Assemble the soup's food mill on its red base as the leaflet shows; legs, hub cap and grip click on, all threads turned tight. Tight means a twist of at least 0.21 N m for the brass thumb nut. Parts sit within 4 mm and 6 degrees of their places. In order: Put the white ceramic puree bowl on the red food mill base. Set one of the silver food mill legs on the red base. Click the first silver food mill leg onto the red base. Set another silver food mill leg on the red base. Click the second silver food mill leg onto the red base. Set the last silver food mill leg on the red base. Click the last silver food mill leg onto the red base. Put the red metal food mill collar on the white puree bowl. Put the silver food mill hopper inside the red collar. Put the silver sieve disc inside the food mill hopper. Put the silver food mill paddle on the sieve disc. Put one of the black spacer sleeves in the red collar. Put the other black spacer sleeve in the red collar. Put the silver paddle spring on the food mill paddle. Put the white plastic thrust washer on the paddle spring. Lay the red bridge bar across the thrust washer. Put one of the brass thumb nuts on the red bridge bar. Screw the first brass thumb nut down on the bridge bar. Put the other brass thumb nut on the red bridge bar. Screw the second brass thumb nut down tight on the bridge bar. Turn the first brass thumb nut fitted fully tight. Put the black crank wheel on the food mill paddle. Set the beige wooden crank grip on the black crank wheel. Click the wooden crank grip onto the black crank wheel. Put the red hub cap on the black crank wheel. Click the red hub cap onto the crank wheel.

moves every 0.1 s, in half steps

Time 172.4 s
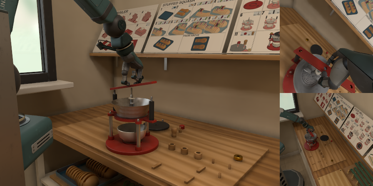C510 R493535472493599491569511572013t517527607i518566608m506545563e426434399

R500500500
hold
hold
R500506500
R500514500
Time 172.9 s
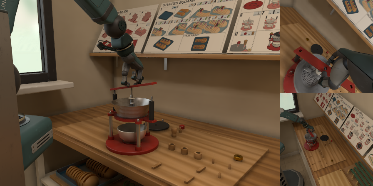C510 R493536472492599491569512571013t517527607i518566608m506545563e427434400

R500518500
R500520500
R500518500
R500514500
R500512500
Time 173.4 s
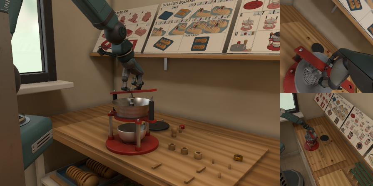C510 R493541472492599491569512571013t517527607i518566608m506545563e429435402

R501510498
R501506498
R500502500
hold
hold
R500504500499500502500
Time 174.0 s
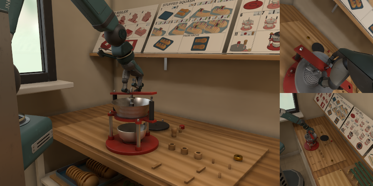C510 R493542472492599491569512571013t517527607i518566608m506545563e430435403

R499508502
R499510502
R498508499
R498506499
hold
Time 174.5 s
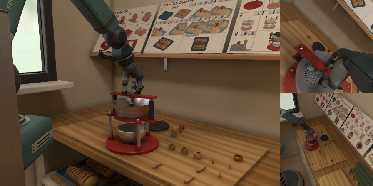C510 R493544472492599491569513571013t517527607i518566608m506545563e431435404

hold
hold
R500502500
R500504500t500502499i500496498
Rt500501500i500499500
Rt500499500i500501500
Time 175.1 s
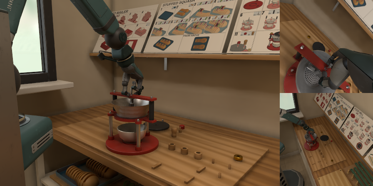C510 R493545472492599491569513571013t517527607i517566608m506545563e431435404

Rt500496500i500503500
Rt500494501i500506500
Rt499495500i499507500m500499505
Ri499504500m500500506
Rt500499499m500500506
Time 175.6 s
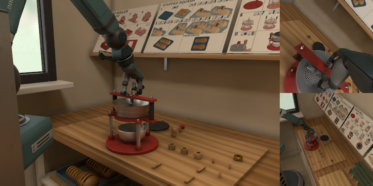C510 R493545472492599491569513571022t516521607i517573608m506544567e431435404

R500498500m500500506
R500490500m500499505
R500482500
R500480500m500500502
R500482500
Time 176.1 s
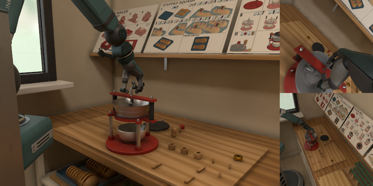C510 R493543472492599491569512571022t517521606i516573608m506543574e430435403

R500490500
R500496500
hold
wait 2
Rt500498504i499504505
Rt501490513i498513514
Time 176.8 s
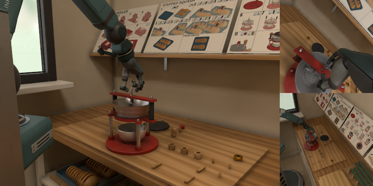C510 R492541472492599491569513571025t517519609i516576611m506544574e429435402

Rt501479517i499525516
Rt500472512i500527509
Rt500477504
Rt498488500
Rt498495499
hold
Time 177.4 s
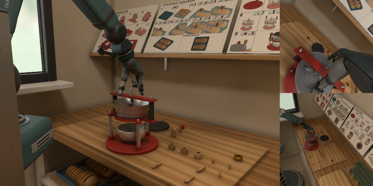C510 R492541472492599491569513571071t516488623i515605624m506544574e429435402

R503500499t499506501i500495501
R512498486500504500500t499512501i500488501
R528498469501510498500t500512501i500487501
R549498445501518498500t500512500i500491499
R565498428503524499500t500512500i500491500
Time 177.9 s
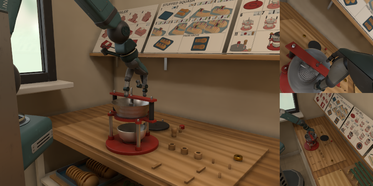C510 R498540466492599492574512566050t515501625i515591625m506544574e430434400

R581504421503528497500t500512500i500488500
R593512422502528496500t500512500i500488500
R603526430502526496500t500511500i500489500
R609536442502524496500t500503500i500498500m500500499
R613546454502520496500t500501500i500497500m499500500
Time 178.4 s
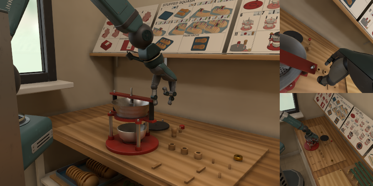C510 R523545448492600496589509546027t515518625i515576626m506544574e441437401

R612552465500516494500t500502500i500498500m500500501
R610558470500512494500t500501500i500497500m500500501
R608560476502512494500t500506499i500493499m500500498
R609560478502512494500t500502500i500497500m500500499
R609560478502510494500i500501500
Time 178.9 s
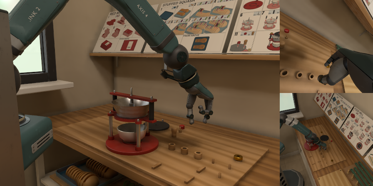C510 R553560442495600499594505534021t515521624i515571625m506543573e465451406

R609560478500510494500m500500501
R606560479500508494500
R597560482502508494500
R582560485502506496500
R554552490500504496500
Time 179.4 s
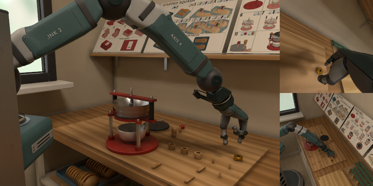C510 R577575437498600500596502527023t515520625i515574625m506543574e484472407

R526542496
R509524499
R503508499
hold
hold
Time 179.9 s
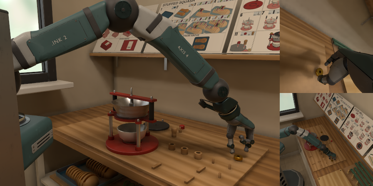C510 R583582436500600500597500526023t515520625i515574625m506543574e488477407

R497514501
R497528501501500498500
R499530502
R500524500
R498514499
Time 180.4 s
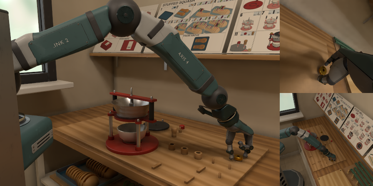C510 R583587436500600500597500526023t515520625i515574625m506543574e489480407

hold
hold
Rt500506500i500495500
hold
Rt500506500i500495500
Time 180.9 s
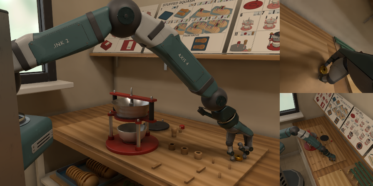C510 R583588436500600500597500526017t515525625i515570626m506543574e489480407

Rt500505500i500495500
Rt500505500i500495500
Rt500505500i500495500
Rt500503499i500497499
Rt500506498i500493498m500500498
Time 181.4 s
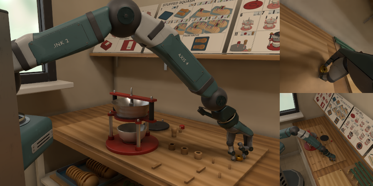C510 R583588436500600500597500526012t515528625i515567626m506543574e489480407

Rt500507497i501492497m500500497
Rt500509498i501491498m500500497
Rm500500497
Rm500500497
Rm500500497
R500498500
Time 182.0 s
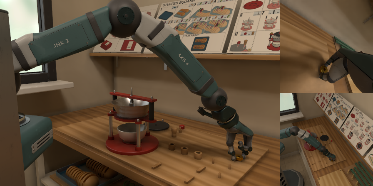C510 R583588436500600500597500526011t515528624i515566625m506544569e489480407

R500484500m500500497
R497468501
R482454506500498500500m500500497
R461446510499496502500
R437438517499494502500m500501498
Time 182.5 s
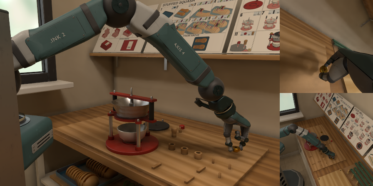C510 R580581437500600500596499527011t515529624i515566625m506544565e485472407

R419436522500492500500
R409434525500492500500
R407434526499492502500
R407434524499490502500
R407434526499490502500
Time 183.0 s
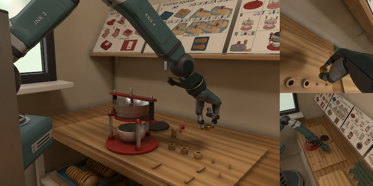C510 R557563443501600500594499534012t515529624i515566625m506545564e466452406

R408432529499488502500
R408432529499488502500
R406434528499488502500
R406434528499488502500
R409434527499486502500
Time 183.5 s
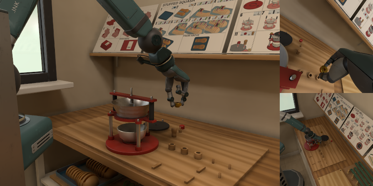C510 R530543450501600500589499545012t515529624i515566625m506545564e442438402

R413438526499486502500
R425452525499488502500
R439468522499490502500
R459492515500492500500
R476510510
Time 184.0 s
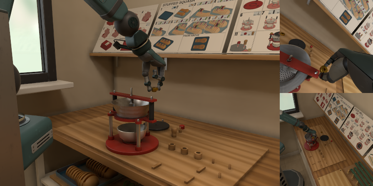C510 R512533455501600500584499555012t515529624i515566625m506545564e427433395

R491512505
R498506504499500502500
hold
hold
R497504501
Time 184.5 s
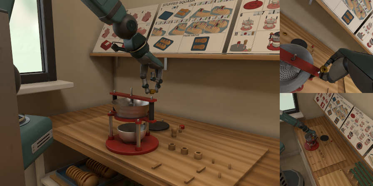C510 R511535455500600500583500555012t515529624i515566625m506545564e427433396

R497510501
R500512500
R500512500
R500512500
R500510500
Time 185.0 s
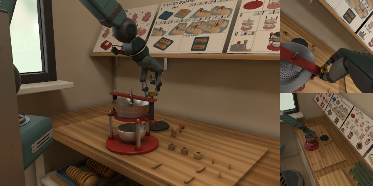C510 R510538456500600500583500555012t515529624i515566625m506545564e429434397

hold
hold
Rt501508498i501492498m500500501
Rt500499500i500501500m500500502
Rt500495500i501505500m500500503
Rt496496500i504504500
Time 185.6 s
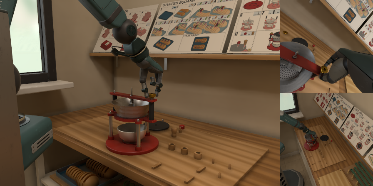C510 R510538456500600500583500555016t515526624i516569625m506544566e429434397

Rt490499500i510500500m500500502
Rt485505500i514495500m500500502
Rt486508500i513493500
Rt493509500i506492500m500500502
Rt501510500i499491499
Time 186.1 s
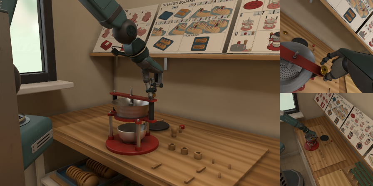C510 R510538456500600500583500555006t498532625i531562626m506544569e429434397

Rt507511499i494490498
Rt509507500m500500501
hold
R500500500t509504499i496495498
Rt509504499i495495498
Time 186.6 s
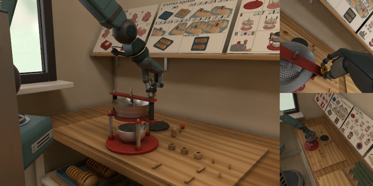C510 R510538456500600500583500555003t501534625i528560626m506544570e429434397

Rt511504499i494495498
Rt511505498i493495497
Rt511506498i493495497m500500501
Rt511508498i494494498
Rt510509498i495492498
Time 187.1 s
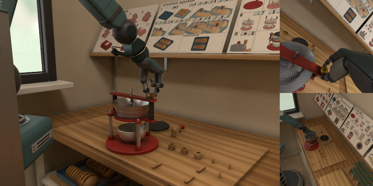C510 R510538456500600500583500555011t510529625i518565626m506544571e429434397

Rt506500500i497501500
Rt503498500i498502500
Rt502496500i500504500
Rt499497500i502503500
Rt493499500i508501500
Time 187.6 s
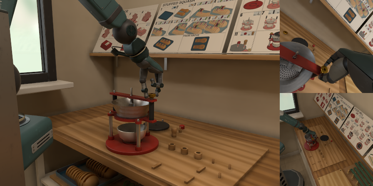C510 R510538456500600500583500555017t514525625i517570626m506544571e429434397

Rt487503500i513497500
Rt485507499i514493499
Rt490508499i509492499
Rt498509499i502492499
Rt505510500i496491499
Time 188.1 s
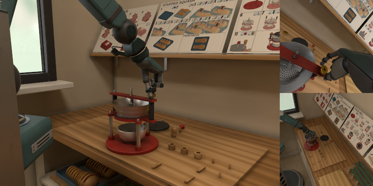C510 R510538456500600500583500555005t498533624i532561625m506544571e429434397

Rt508510499i494491498
Rt508506500i495494499
Rt508505500
Rt509505500i495495498
Rt510505499i494495498
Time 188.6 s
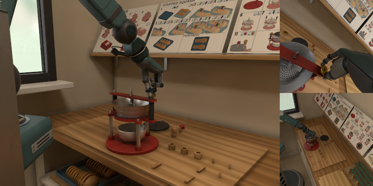C510 R510538456500600500583500555005t502533625i527561626m506544571e429434397

Rt511505498i493495497
Rt512506498i493494497
Rt511507497i494494497
Rt510508498i495493498
Ri496492498
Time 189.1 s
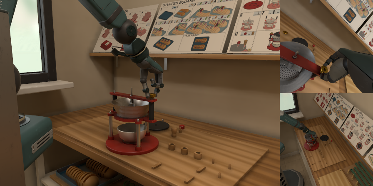C510 R510538456500600500583500555011t512529625i518565625m506544571e429434397

Rt503499500i497502500
Rt502496500i499504500
Rt500495500i501505500
R500500500t495497500i505503500
Rt489501500i511499500
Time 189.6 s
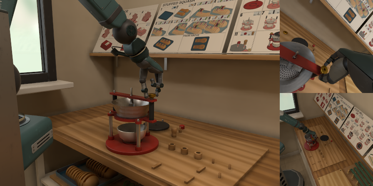C510 R510538456500600500583500555018t512524625i518570626m506544571e429434397

Rt485506500i514494500
Rt487508500i512492500
Rt495509499i505492499
Rt503510499i498491498
Rt508511499i494490498
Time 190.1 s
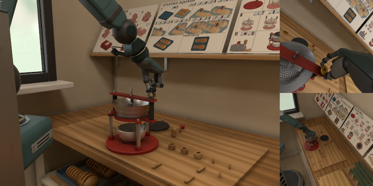C510 R510538456500600500583500555002t500535624i530559625m506544571e429434397

Rt509506500i495493499
hold
Rt508504500i495495498
Rt509504499i494495498
Rt511505499i494496498
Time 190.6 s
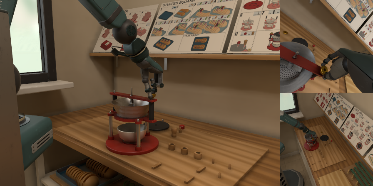C510 R510538456500600500583500555006t503532625i525562626m506544571e429434397

Rt512506498i494495497
Rt512507498i494494497
Rt511508498i494493498
Rt509509498i495492498
Rt505500500i496501500
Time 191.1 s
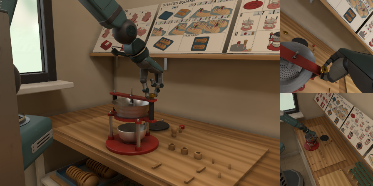C510 R510538456500600500583500555012t512528625i517566626m506544571e429434397

Rt503497499i498503499
Rt502496499i500504500
Rt498497500i503503500
Rt491500500i509500500
Rt485504500i513496500
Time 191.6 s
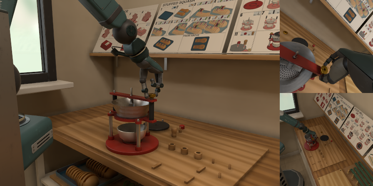C510 R510538456500600500583500555017t509525625i521569626m506544571e429434397

Rt485508500i514493500
Rt492508500i508493500
Rt501509500i501492499
Rt507510499i495490498
Rt508510499i494490498
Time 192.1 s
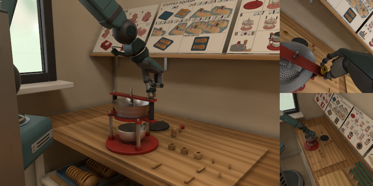C510 R510538456500600500583500555002t500535625i530559625m506544571e429434397

Rt508506500i495494499
Rt508505500i495495498
Rt510504499
Rt510505498i494495497
Rt511506498i494495497
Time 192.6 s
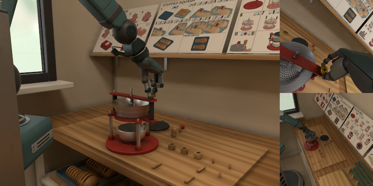C510 R510538456500600500583500555007t504531625i525562626m506544571e429434397

Rt511506498i493495498
Rt511507498i494493498
Rt510508498i495493498
Ri497492498
Rt503498500i498502500
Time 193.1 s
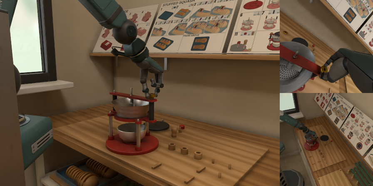C510 R510538456500600500583500555011t513529625i516565626m506544571e429434397

Rt501495500i499505500
Rt500496500i501505500
Rt494498500i506502500
Rt488503500i512498500
Rt484507500i514493500
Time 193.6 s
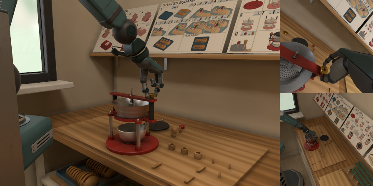C510 R510538456500600500583500555016t506526625i524569626m506544571e429434397

Rt489508500i511492500
Rt497509499i504492499
Rt505510499i497491498
Rt508510499i494490498
Rt508506500i495494499
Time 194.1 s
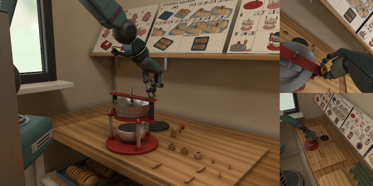C510 R510538456500600500583500555001t501535625i529559625m506544571e429434397

Rt508505500
Ri495495498
Rt509504499i494495498
Rt511505498i493496497
Rt512505498i493495497
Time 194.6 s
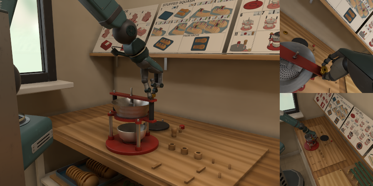C510 R510538456500600500583500555008t505531625i523563626m506544571e429434397

Rt512507498i494494498
Rt511508498i495493498
Ri496492498
Rt504499500i497501500
Rt502497500i498504500
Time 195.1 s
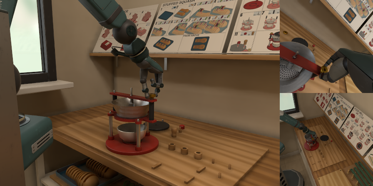C510 R510538456500600500583500555012t513528625i515566626m506544571e429434397

Rt501496499i500505499
Rt497497499i504503499
R500502500t490500500i510499500
Rt485505500i514495500
R500500500t486508500i513492500
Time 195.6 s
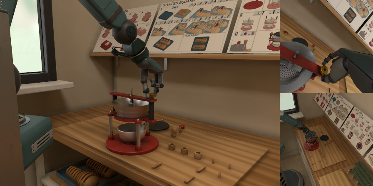C510 R510539456500600500583500555016t505525625i525568625m506544571e429434397

Rt493509500i506492500
Rt502510499i499491499
Rt507511499i494490498
Rt509507500
hold
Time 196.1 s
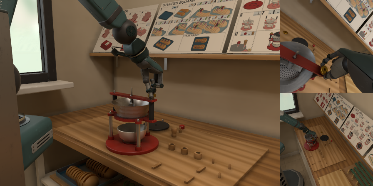C510 R510539456500600500583500555002t500535625i529559625m506544571e429434397

Rt509504500i496495498
Rt510505499i495495498
Rt510505499i493495498
Rt511505498i493495498
Rt511506498i493494498
